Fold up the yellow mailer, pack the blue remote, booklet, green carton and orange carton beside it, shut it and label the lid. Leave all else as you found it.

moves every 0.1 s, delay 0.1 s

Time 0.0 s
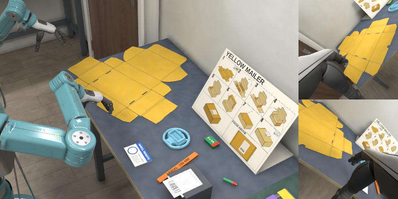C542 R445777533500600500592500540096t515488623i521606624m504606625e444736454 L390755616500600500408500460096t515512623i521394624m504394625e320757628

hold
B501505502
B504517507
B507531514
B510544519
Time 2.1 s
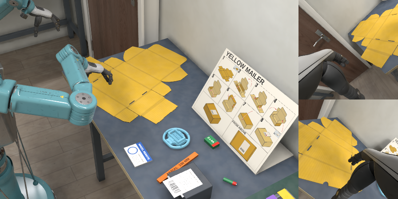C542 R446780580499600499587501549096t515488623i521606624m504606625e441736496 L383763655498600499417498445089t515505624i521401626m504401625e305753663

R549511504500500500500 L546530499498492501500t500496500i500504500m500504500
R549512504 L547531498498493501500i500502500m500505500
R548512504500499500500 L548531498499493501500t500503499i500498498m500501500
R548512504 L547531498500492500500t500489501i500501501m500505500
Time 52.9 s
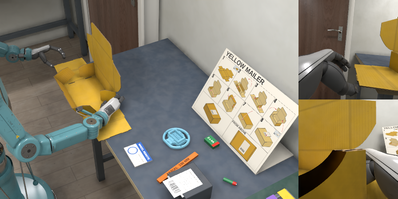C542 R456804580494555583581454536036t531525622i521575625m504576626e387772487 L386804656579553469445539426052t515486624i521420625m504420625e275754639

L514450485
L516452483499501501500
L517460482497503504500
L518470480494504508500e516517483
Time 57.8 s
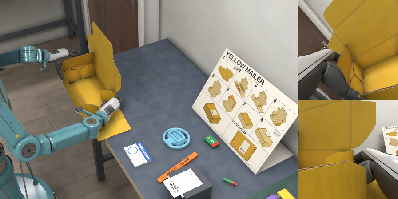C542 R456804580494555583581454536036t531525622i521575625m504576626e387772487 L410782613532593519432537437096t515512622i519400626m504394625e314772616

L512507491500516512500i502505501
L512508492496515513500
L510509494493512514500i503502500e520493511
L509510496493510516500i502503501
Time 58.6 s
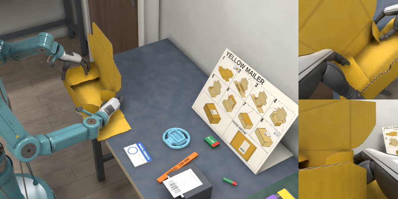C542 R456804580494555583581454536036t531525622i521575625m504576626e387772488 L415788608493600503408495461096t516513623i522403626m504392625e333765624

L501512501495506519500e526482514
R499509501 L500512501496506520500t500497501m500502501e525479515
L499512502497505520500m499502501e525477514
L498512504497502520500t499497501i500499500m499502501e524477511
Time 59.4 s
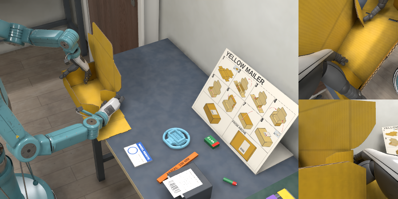C542 R456804580494554584581454536034t533526622i521575625m504576626e387772488 L412794610450586499419452465096t517512623i521394624m507393626e351749632

R500514499 L496502512506493501500e500495506
R501513498 L496502512506493501500t497497500m496503500
R501512496 L496502512506492502500m493504501
R502511496 L495502513506492502500m491505501
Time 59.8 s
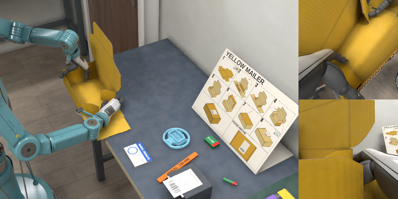C542 R456805580494554584581454536033t535527622i521575625m504576626e387772489 L411794612449586500422454458096t514510623i522394624m510391625e351748633

R502511495 L496501512506493502500t500499500m490506501
L497501509m490506501
L499502506502497503500m493505501
L498503506500497504500t501499500m492505501
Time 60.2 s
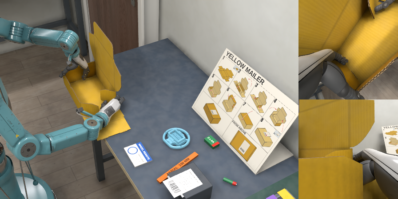C542 R456805580494554584581454535033t536527622i521575625m504576626e387772489 L410794614448585500424454454096t514510623i522394624m507393625e351748633

L498504505499497505500e504495502
L497505505500497505500t501498500m491505501
Lt501497500
Lt501497501m491505501
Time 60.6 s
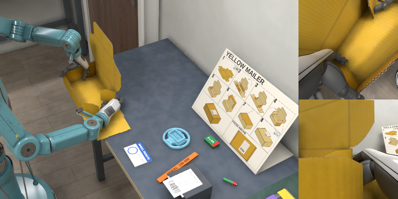C542 R456805580494554584581454535033t536527622i521575625m504576626e387772489 L410794613446584499425451455096t515508623i522394624m506393625e352747634

Lm491506501
Lt502498501m490506501
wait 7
Lm490507500
Lm490507501
hold
hold
hold
hold
hold
hold
Lt502498500
hold
hold
hold
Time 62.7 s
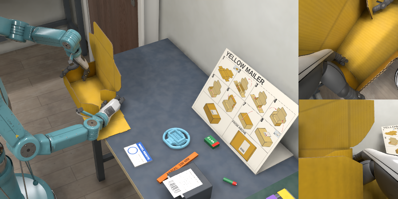C542 R456805580494554584581454535033t536527622i521575625m504576626e387772489 L410794613446584499425451456096t516508623i522394624m504393625e352747634

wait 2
Lm491507501
Lt500498501
hold
R500507498 L498503505501499500500
R498505501 L500501502500503497500
R498505501 L502500500499505495500m492507501
R499506500 L502499498499506494500m494505500
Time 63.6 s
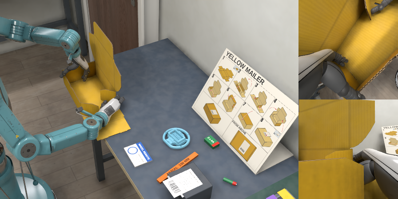C542 R456804580495555584582454535034t532526622i521575625m504576626e387772488 L411794613450587500420454462096t516509623i522394624m498398626e350747635

L502495498500505491500m496502500
L501492500501504488500t499498500m500498499
L500490500501504486500m506494499
L499491500501504487500m507494499
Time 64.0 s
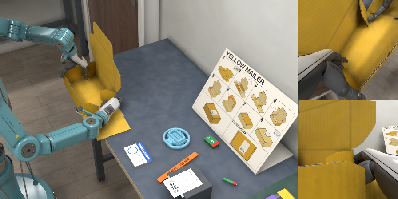C542 R456804580494555583581454536035t532526622i521575625m504576626e387772488 L412791612465594504411469468096t516507623i522394624m496398625e344749639

L500495500501502492500t499503500m506496500
L500499500t499505500m505498500
hold
L501501500t500502499
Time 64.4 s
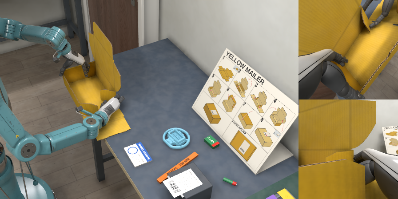C542 R456804580494555583581454536035t532526622i521575625m504576626e387772488 L412790612473596506408476469096t515512623i522394624m503394625e341749641

hold
Lt500501500
hold
Lt500500501
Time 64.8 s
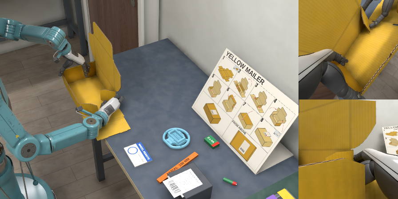C542 R456804580494555583581454536035t532526622i521575625m504576626e387772488 L412790612472596505408475469096t515513623i522394624m504394625e342749641

L501499500t500492502i500505501m500502500
L501493502499500496500t500487502i500511501m500508500
L501485504498499491500i500515501m500512500
L501481505498499489500t500502500m500512500
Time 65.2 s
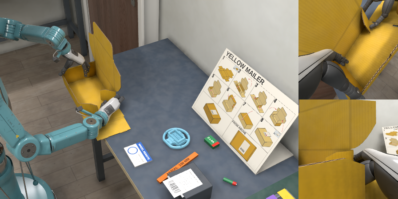C542 R456804580494555583581454536035t532526622i521575625m504576626e387772488 L412787612476597505407479469091t515507624i521403625m504399625e339749643

L502481506498499489500m500505500
L507487511498499490500t500507499m500505500
L512493518498498490500t500495501i500503500m500501500
L513500519499498491500t500498500i500501500m500501500
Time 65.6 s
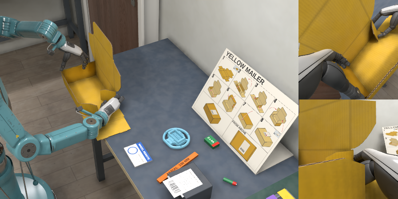C542 R456804580494555583581454536035t532526622i521575625m504576626e387772488 L414780616492600501405493468085t515509624i521410626m504408625e334749646

L510506517499499493500t500493500m500502500
L506511510t500491499i500499500e492500504
L502514505500500499500t500491502i500506500m500504500e495501502
L501515501t499500500i500499500m500501500
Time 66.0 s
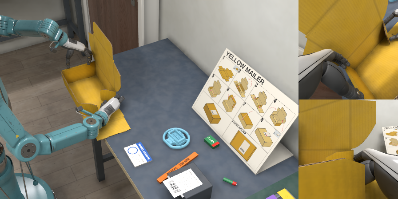C542 R456804580494555583581454536035t532526622i521575625m504576626e387772488 L418783622501600500406501467073t515499624i521411626m505411625e331749648

L499518500t500496500
L498519500t500494500i500501500m500501500
Lt501485500i499508500m500503500
Lt501478500i499512499m500506500
